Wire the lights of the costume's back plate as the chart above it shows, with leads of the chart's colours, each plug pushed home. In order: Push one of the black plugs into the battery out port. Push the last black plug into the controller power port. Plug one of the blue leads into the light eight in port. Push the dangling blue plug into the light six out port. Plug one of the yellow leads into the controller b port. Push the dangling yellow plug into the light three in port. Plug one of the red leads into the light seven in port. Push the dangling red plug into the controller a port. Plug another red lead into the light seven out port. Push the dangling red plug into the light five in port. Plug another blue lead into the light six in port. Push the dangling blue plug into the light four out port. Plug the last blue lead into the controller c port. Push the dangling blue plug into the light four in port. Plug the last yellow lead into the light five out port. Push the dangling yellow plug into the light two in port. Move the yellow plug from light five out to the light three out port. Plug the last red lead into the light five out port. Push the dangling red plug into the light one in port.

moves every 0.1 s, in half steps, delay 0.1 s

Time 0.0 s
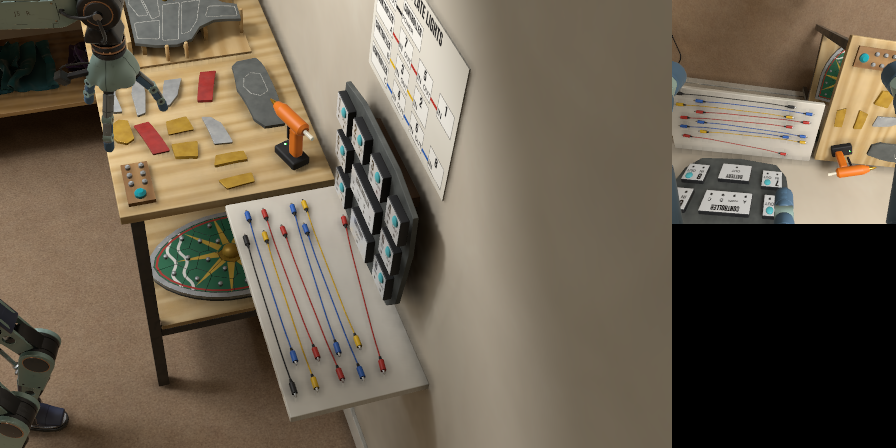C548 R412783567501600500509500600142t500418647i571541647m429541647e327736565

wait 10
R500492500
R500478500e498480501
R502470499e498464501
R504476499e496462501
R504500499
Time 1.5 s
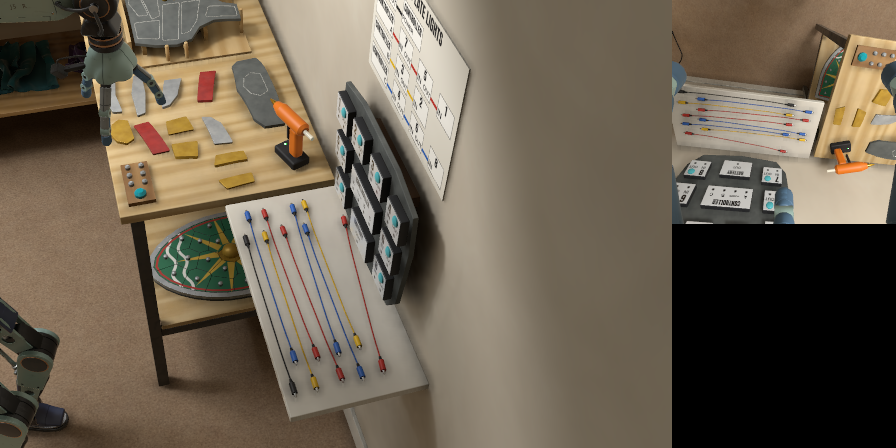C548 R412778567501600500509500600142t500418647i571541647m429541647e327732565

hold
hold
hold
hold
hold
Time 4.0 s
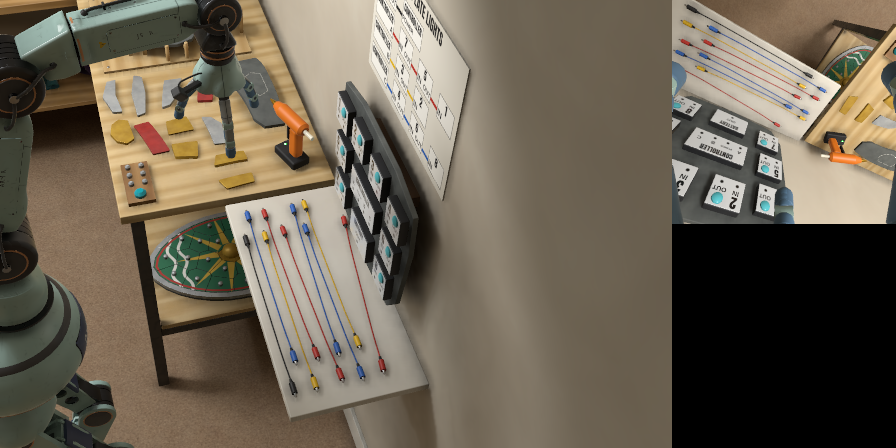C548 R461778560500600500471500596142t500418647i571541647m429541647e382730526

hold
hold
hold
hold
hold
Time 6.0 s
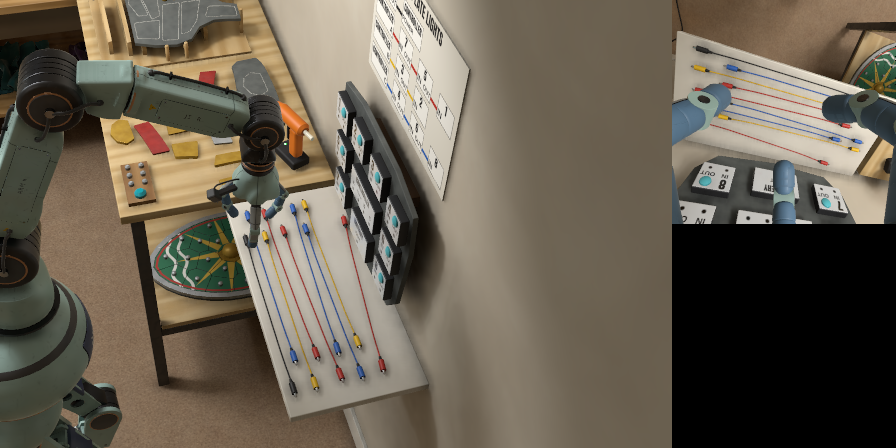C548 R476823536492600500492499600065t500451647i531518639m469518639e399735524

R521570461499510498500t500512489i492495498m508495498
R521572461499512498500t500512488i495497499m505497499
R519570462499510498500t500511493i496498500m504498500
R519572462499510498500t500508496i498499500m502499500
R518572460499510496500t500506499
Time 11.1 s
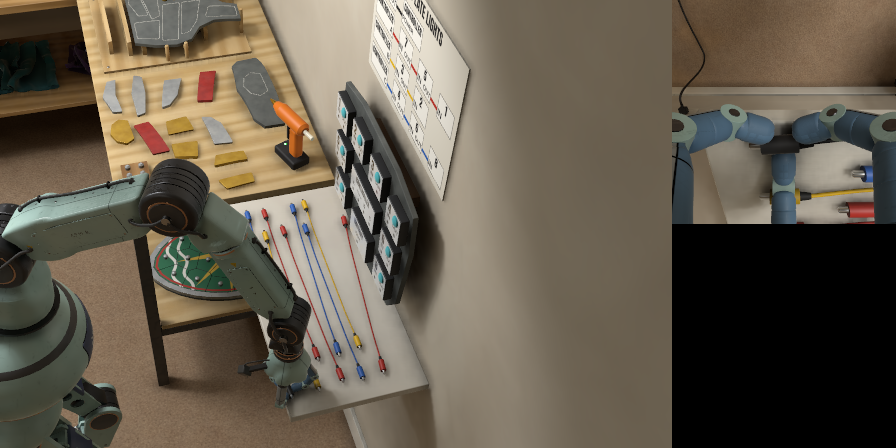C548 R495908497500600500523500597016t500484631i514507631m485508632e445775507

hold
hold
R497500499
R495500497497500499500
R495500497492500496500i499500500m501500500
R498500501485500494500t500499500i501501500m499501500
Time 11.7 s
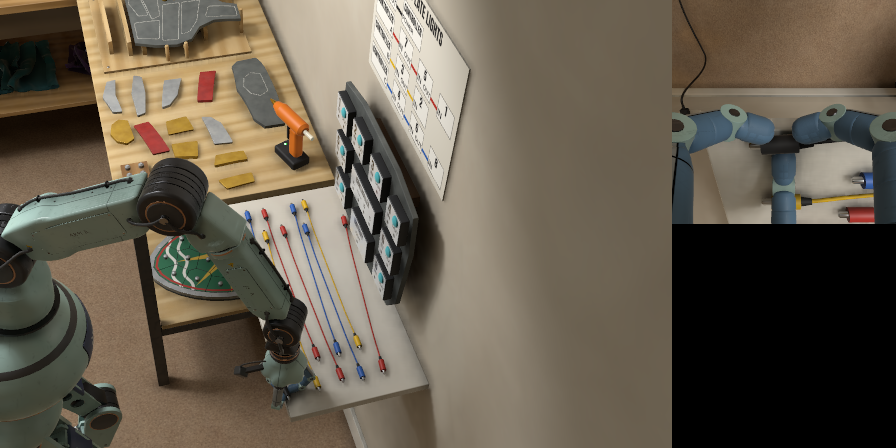C548 R493908496500600499523501597016t500484631i514507631m485508632e445775507

R501500502474500492500t500498500i502501500
R499500503464500487500i501501500
R499500504461500483500
R499502504461500485500i501501500m499500500
R501502502457502485500
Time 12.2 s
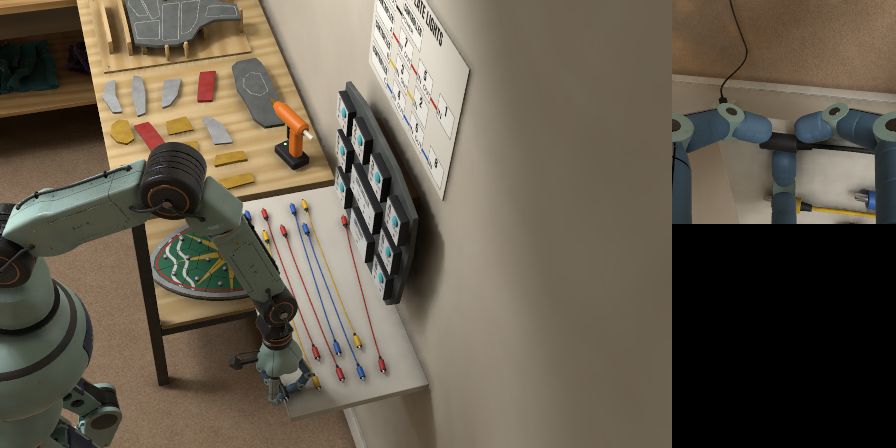C548 R493908495510596474524523594019t500482631i515508632m485509632e444773515

R503502501456502483500t500499501i501501501
R503502501449502479500m499501501
R500504500437502476500
R503502501437502476500
R501502504446504478500t500501500i499500500m500501501
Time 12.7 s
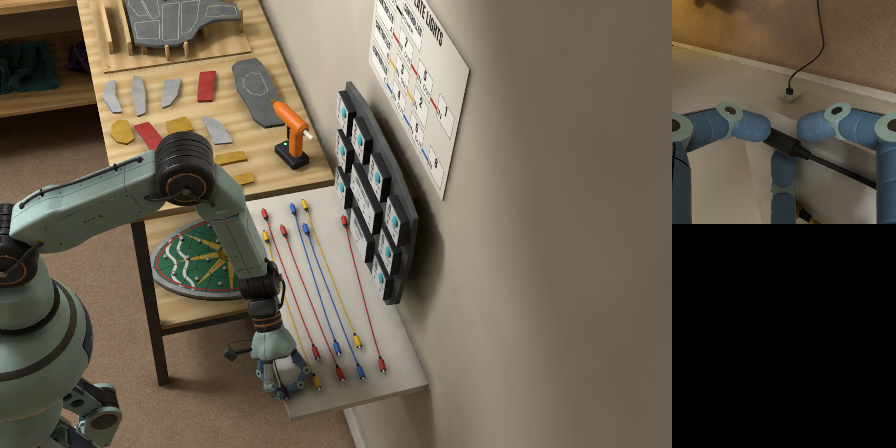C548 R493908494524572435533557576021t500481632i516509632m484509632e448782531

R501500502465502484500t500505500i496498500m504499500
R498500501483500493500m504498500
Rt500504500i495498500m504498500
R499500498t500504500i495498499m504497500
Rt500504500i495498499m504497500
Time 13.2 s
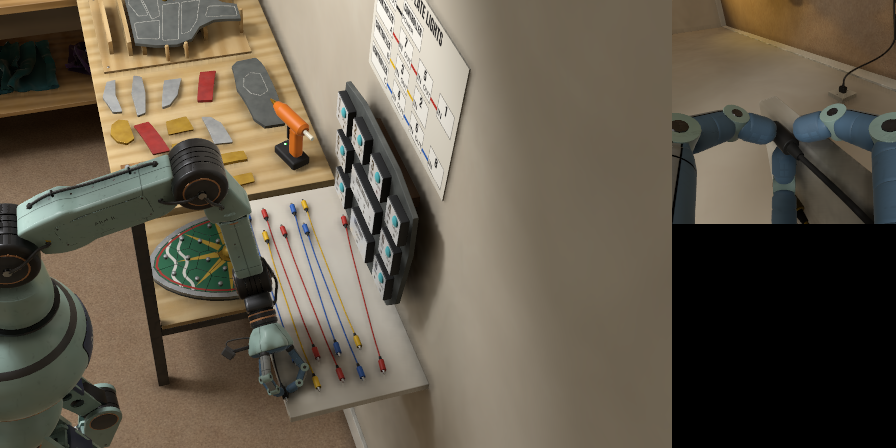C548 R494908494530550419541570558014t500485632i514508633m487508632e451794540

Rt500499500i499500499m501500500
Rt500501498i496498497m503499497
Rt500503497i494498496m504498496
Rt500502499i496499498m503498498
Rm502499499
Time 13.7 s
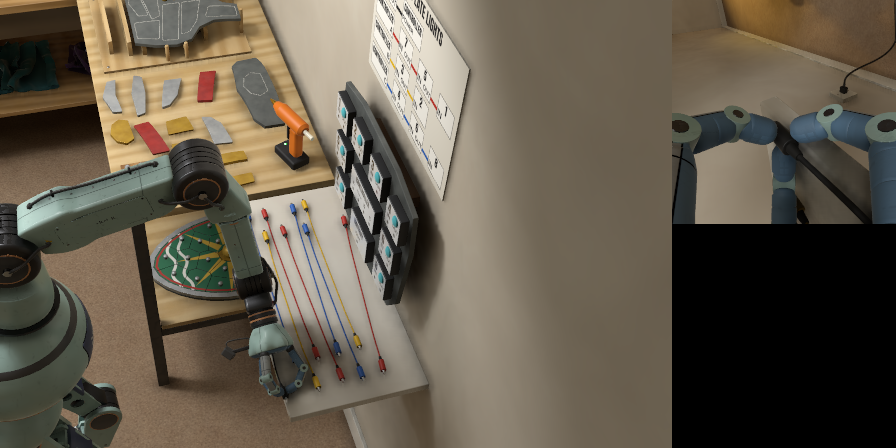C548 R494907494530550419541570558012t500486632i513506633m488507632e451794540

hold
Rt500502499
hold
R501486502500502500500t500505496i492497495m507496495
R501460508t500509494i487494491m512493491
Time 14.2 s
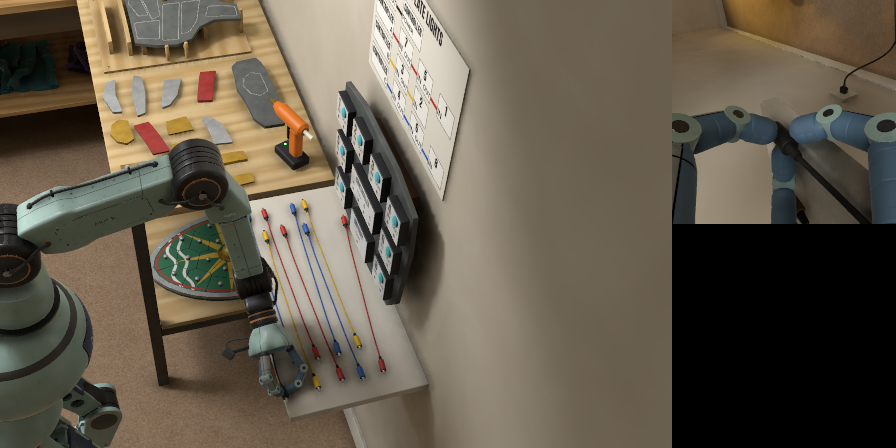C548 R494907494530550419541570558011t500486632i512506633m488507632e451794540

R496434518501502502500t500511493i484492488m515492488
R482414529504506505500i486493489
R474404536510514511500t500510493i486492489m516491488
R471402539516524518500t500512491i484491486m518490485
R469400542528528522500t500513490i482490484m519489482
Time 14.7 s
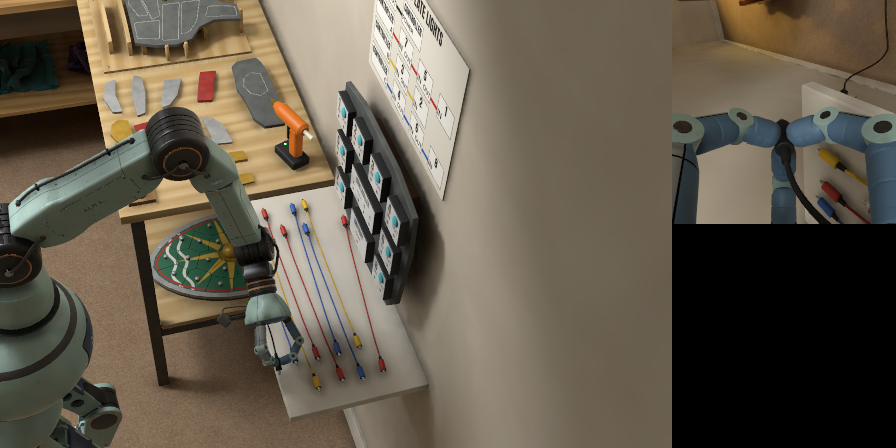C548 R489887501521555419542570559007t500488631i510505631m489506632e443776541

R469404542540526525500t500514489i481490483m520488481
R469404542547520522500
R468402544552512519500
R466404543551502513500
R464404544549492509500
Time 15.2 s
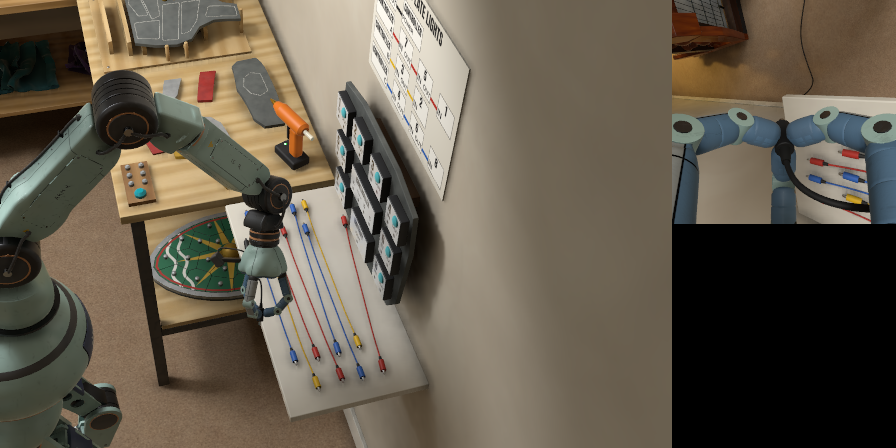C548 R479861513497584446540551576007t500488631i510505631m489506632e424751533

R464404544547484501500
R464408544541478497500
R463408546535472493500
R463408546531466486500
R461406547525460479500
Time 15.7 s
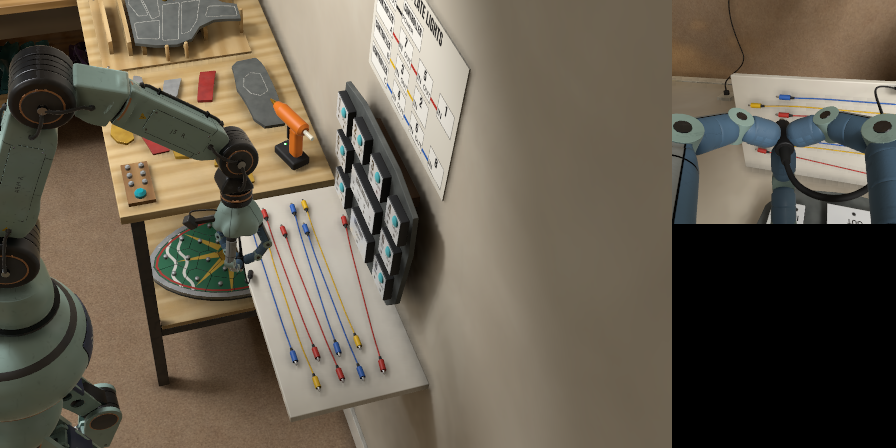C548 R469836526506598481522517596007t500488631i510505631m489506632e395733524

R461406547521456474500
R461408549516454472500
R461412549511452469500
R459428556505448469500t500515489i479489482m522488481
R459456562499446473500
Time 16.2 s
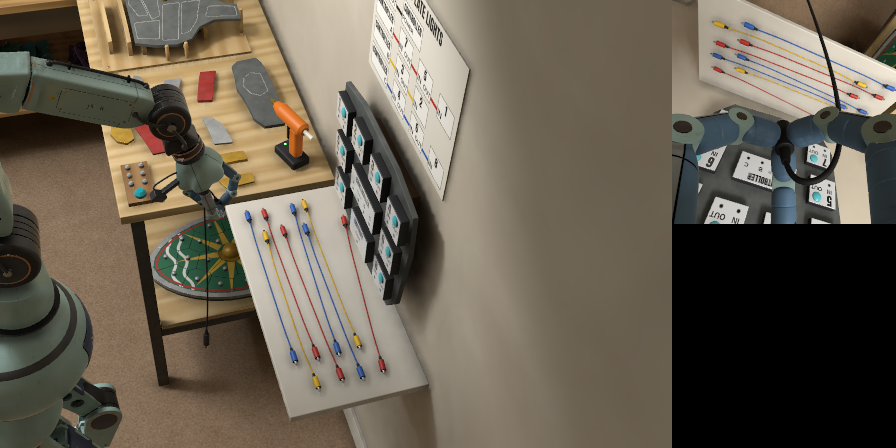C548 R459812540535594504481503598007t500488631i510505631m489506632e361727516

R475508552491446478500
R502566531482452478500t500516489i478488481m522488480
R523600520482458477500
R537604515487464475500
R545600515494468477500
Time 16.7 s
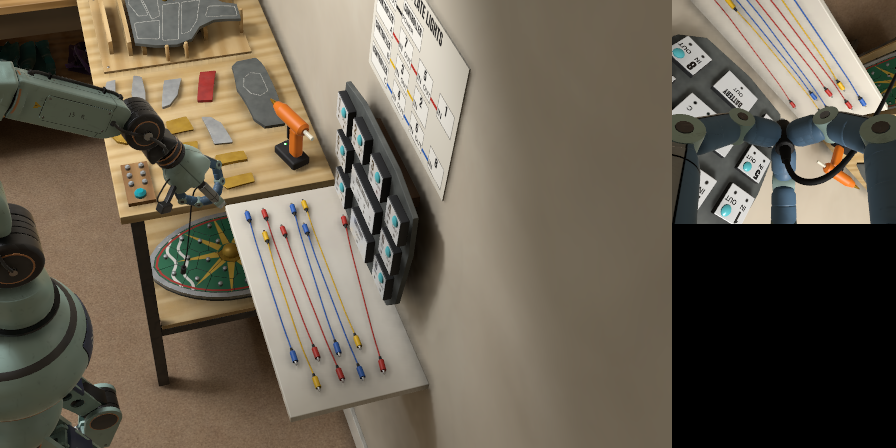C548 R458823551551585513443523579007t500489632i510505632m489506632e355728512

R551596513499470479500
R557594513500474481500
R559596512500476481500
R563596511499476479500
R563594511500478475500
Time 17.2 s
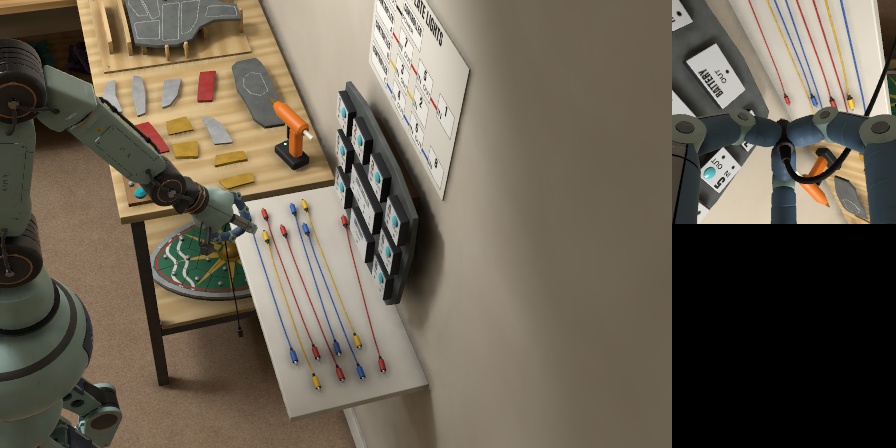C548 R473848555561575526430536562007t500489632i510505632m489506632e384730523

R564590515500480468500t500516487i478488479m523487479
R566590516498482461500
R571580519492488450500
R583568523486494439500
R590546525484500438500
